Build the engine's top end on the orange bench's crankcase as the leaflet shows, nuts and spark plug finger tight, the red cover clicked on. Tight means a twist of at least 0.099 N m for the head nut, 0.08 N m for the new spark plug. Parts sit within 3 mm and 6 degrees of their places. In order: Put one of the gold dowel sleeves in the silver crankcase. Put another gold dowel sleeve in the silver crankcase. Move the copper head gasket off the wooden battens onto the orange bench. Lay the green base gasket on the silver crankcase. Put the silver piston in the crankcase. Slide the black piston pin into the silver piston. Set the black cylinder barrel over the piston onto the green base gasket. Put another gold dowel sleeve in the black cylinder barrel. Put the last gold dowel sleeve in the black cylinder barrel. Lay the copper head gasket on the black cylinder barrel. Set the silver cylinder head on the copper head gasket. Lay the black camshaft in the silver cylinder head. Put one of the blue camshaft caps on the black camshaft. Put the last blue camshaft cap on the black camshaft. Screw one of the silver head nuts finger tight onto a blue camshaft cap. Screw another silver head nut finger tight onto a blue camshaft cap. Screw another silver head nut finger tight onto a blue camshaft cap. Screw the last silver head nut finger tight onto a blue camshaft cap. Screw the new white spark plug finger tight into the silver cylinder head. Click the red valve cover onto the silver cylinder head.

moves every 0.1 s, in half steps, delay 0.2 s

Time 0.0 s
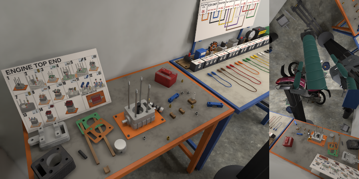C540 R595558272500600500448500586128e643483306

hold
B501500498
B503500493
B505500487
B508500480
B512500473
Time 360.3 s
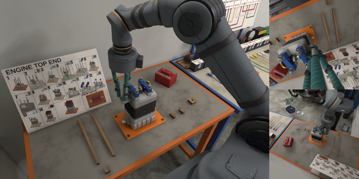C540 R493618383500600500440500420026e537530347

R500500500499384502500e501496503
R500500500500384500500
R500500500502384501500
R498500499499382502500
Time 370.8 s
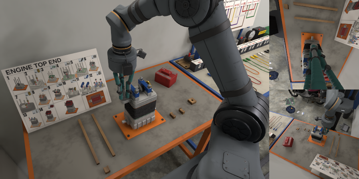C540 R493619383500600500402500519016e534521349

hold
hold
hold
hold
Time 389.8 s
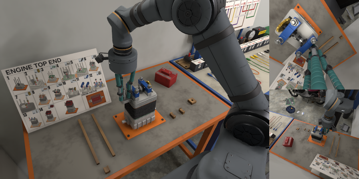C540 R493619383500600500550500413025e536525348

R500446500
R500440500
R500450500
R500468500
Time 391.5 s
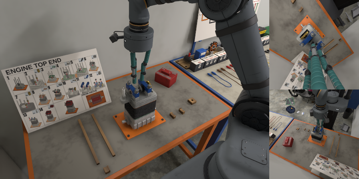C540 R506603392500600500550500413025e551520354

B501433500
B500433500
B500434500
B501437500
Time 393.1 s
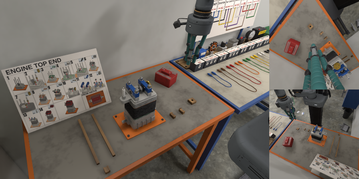C540 R568603429500600500550500413025e613520392

R492522525500512500500
R486540544500518500500
R483556562500526500500
R480564570500532500500
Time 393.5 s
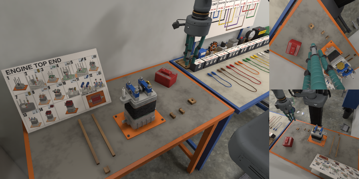C540 R567606432500600500545500411032e612521394

R478566573502534501500
R478568575502534501500
R479568578502534501500
R479568578504534502500
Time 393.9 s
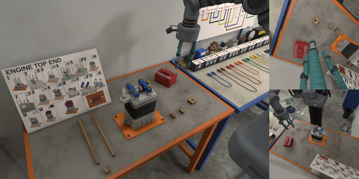C540 R564618445500600499526499403058e604531405

R478568575504534502500
R478564573504532502500
R481560568504530502500
R485546552504524502500
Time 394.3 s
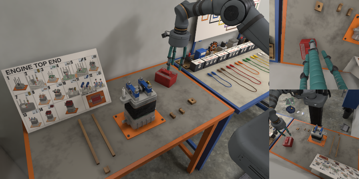C540 R559634463500600499497499400058e596545418

R490530535504516502500
R495512517
R498502506502502501500
hold
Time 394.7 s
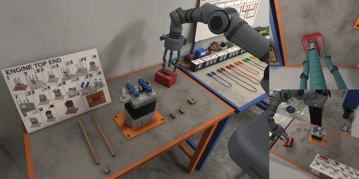C540 R557643473500600500482500402058e590557426

R499500502
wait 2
R501506498
R502514494
R502524494e504516500
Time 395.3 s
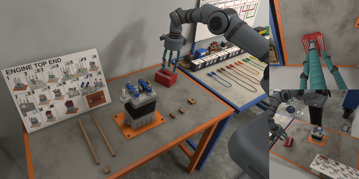C540 R557643474500600500482500402058e590557426

R502528494501498498500
R502526496
R500520500
hold
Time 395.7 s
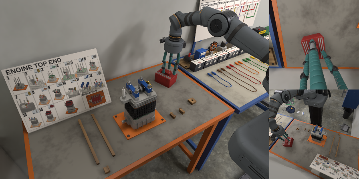C540 R557648473500600500482500402058e590560426

hold
hold
hold
hold
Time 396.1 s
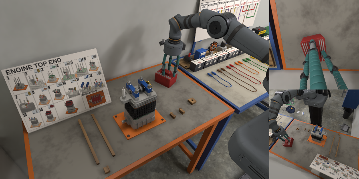C540 R557650473500600501483501402058e590561426

hold
R500500500500500500460
R500500500500500500460
R500500500500500500460
R500500500500500500460
R500500500500500500460
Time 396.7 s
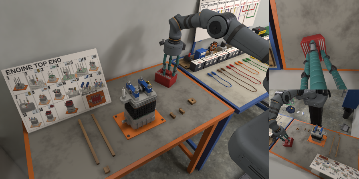C540 R557650473500600501483501401046e590561426

R500500500500500500490
R501500498500500500490
R501500498500500500490
hold
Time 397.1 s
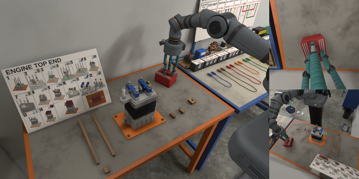C540 R557650473500600501483501402041e590561426

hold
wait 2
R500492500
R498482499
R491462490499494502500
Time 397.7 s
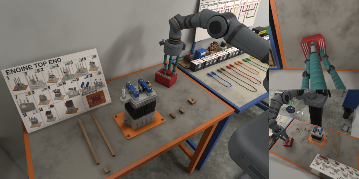C540 R557650472501600501483501402040e590561426

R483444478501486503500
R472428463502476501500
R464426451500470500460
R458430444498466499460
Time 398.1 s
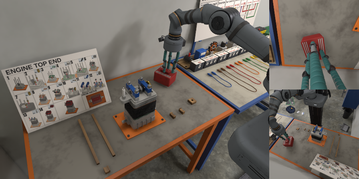C540 R554641469499600501490501401043e590556424

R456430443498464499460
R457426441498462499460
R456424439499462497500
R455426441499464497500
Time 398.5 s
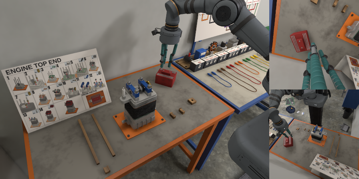C540 R545625458499600501516501401030e587545416

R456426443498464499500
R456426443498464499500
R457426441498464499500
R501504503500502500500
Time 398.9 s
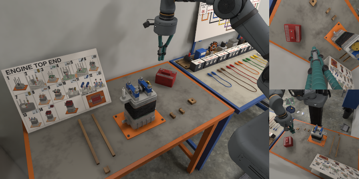C540 R536609445499600501542501409002e582536408

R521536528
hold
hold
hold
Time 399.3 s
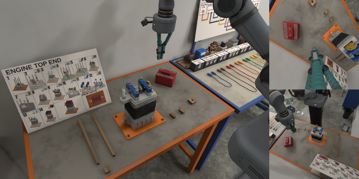C540 R535607443499600500545501411002e581534406

R505512509501504498540
R518528525500508500540
R529546540500512500540
R537560548500516500540
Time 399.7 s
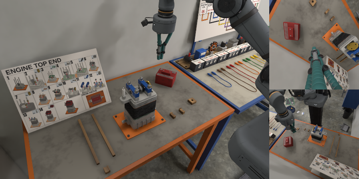C540 R536609445500600501543501410004e581534406

R541568554500520500540
R545574559500522500536
R547574560500522500500
R545574559502522501500
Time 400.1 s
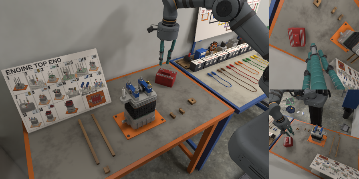C540 R544622455500600500531500405035e584540412

R542570556502520501500e522550537
R539564553502518501500e518550535
R531550541502514501500e513536527
R519532527502510501500e508524518
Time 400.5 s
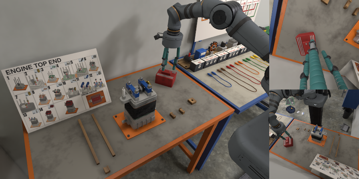C540 R553637468501600500516500401058e588550421

R508514512e506512507
hold
hold
hold
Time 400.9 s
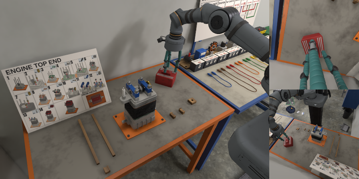C540 R557644473500600500510500400058e590556426

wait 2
R500502500
R500506500
R500510500
R500512500
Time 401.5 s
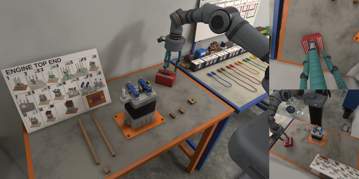C540 R557644473500600501510501400058e590556425

R500512500
R500512500500502500500
R501512503
R501512503
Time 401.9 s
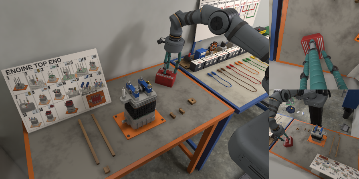C540 R557646473500600501510501400058e590557426

R500510500
R500510500
R500512500
R500512500
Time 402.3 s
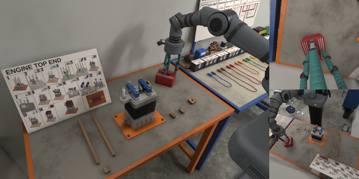C540 R557649473500600501509501400058e590558426

R500510500
hold
R500500500
hold
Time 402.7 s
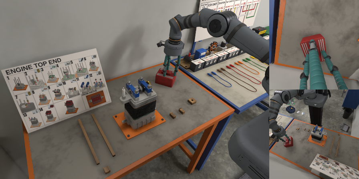C540 R557651473500600501509501400058e590560426

hold
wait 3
R500500500500500500460
R500500500498500499460
R500500500498500499460
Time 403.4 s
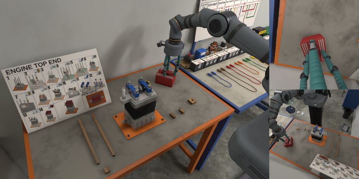C540 R557651473500600501509501400058e590560426

R500500500500500500460
R500500500500500500460
R500500500500500500490
R500500500500500500490
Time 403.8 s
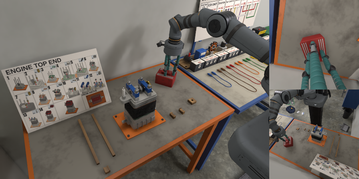C540 R557651473500600500509500400044e589560426

R500500500500500500490
hold
hold
hold
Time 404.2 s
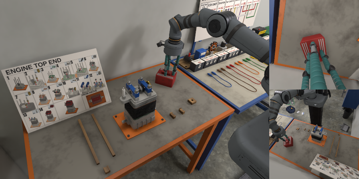C540 R557651473500600500509500400040e589560427

hold
R500492500
R499482497
R491462490502494501500
R483444478502488501500
R472428463499482502500
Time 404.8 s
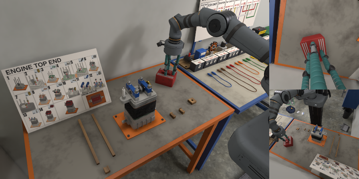C540 R557649473501600500509500400040e589559426

R464422451497476501500
R458422444500474500500
R455422441500472500500
R456420439500472500500
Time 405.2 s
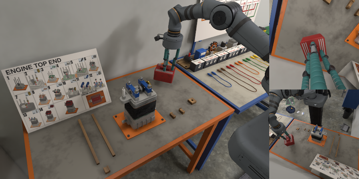C540 R553638467500600500519500402040e588549421

R455420441500472500500
R455422442497470501500
R456422443497470501500
R456422443500472500500
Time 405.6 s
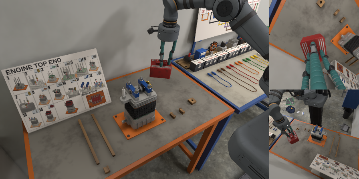C540 R542619453500600501542501409040e584538412

R455422441500472500500
R455422441500472500500
R455422441500472500500
R455426441499472502500
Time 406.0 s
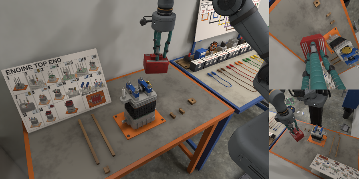C540 R533603441500600500561500420040e579531404

R452434439499470502500
R450456436500468500500
R452480437500470500500
R462496450500476500500
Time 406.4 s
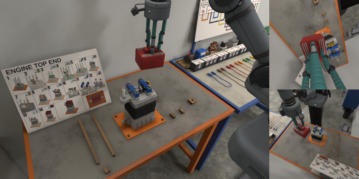C540 R523587428499600500576501435040e571527396

R477504467499484502500e490506487
R491504485499492502500
R499500497
hold
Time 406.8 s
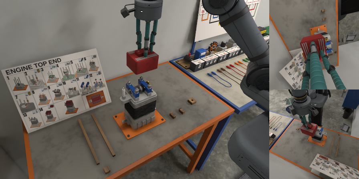C540 R515586418500600500586500450040e565527390

hold
hold
hold
R502498486
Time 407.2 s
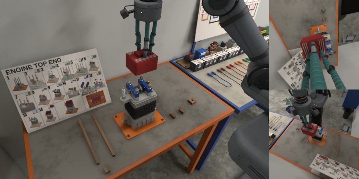C540 R514586417499600500587501451040e565528390

R500498468
R499498444501500498500
R499498428
R499502424502500496500
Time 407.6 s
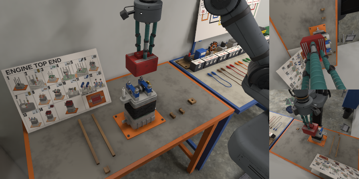C540 R514587414499600500587501451040e566527389

R500506433
R500508452
R501506477
R503502493
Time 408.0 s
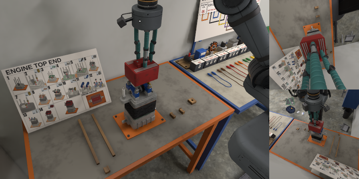C540 R513588399501600501587499451040e567524381

hold
hold
hold
R500498500
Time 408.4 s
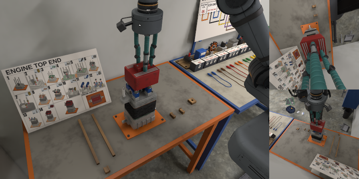C540 R513589396501600501587499451040e568523380

R500504500500498500500
R498508499
R498508499
R500508500
R502508501
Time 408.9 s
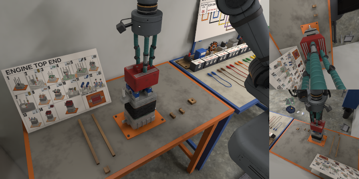C540 R513590396502600501588499452040e568524380

R503508499
R503508499
R501510498
R500508500
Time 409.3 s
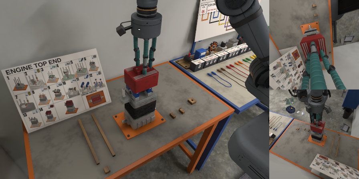C540 R513593396502600501588499452040e568524380

R500508500
R502508501500500500500
R503508499
R500508500
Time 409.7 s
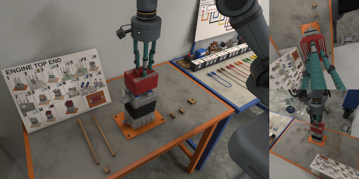C540 R513595396502600501588499452040e568525380

R500508500
R500508500
R501508498
R501508498
